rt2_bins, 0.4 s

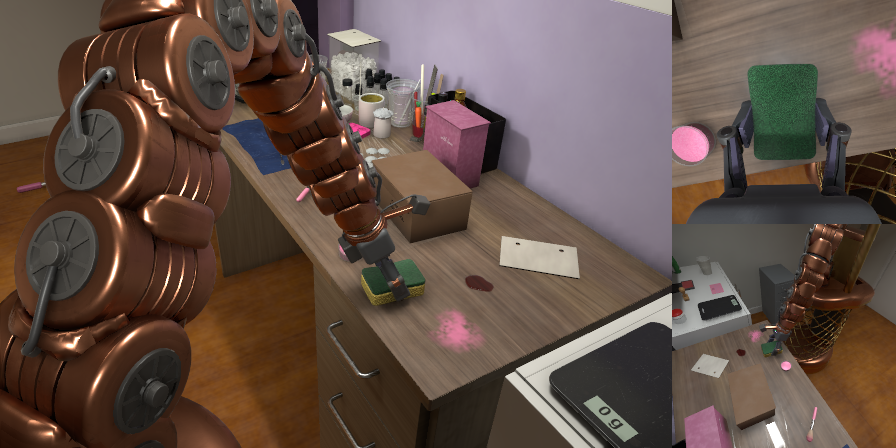R 540 299 773, 40 -7 -92, -17 -99 0, 60. Camera 125 -290 1393, 38 72 -58, 88 -47 -1

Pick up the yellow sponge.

0 128 128 128 128 128 128 141
